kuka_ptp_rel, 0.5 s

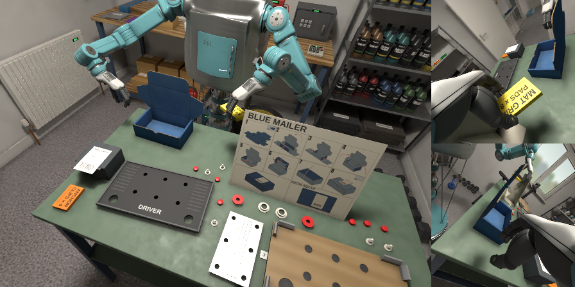R joints 48 46 -35 77 97 -83 -72, 495 -277 936, 1 11 -99, 8 99 11, 41, tips 15 19 124, 22 75 125, 4 75 125. L joints 31 44 -10 125 60 -91 10, 443 241 1038, -1 -7 -100, -87 50 -2, 51, tips 15 -11 125, 22 -77 125, 4 -77 125. Torso joints 350. Base. Camera 1097 426 1540, -66 -26 -70, -43 90 6

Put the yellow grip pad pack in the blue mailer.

R: GRIP(41.4)
L: PTP_REL {A1 16.58, A2 -15.07, A3 -17.30, A4 -11.75, A5 -2.00, A6 -1.24, A7 -6.10}
L: GRIP(36.2)
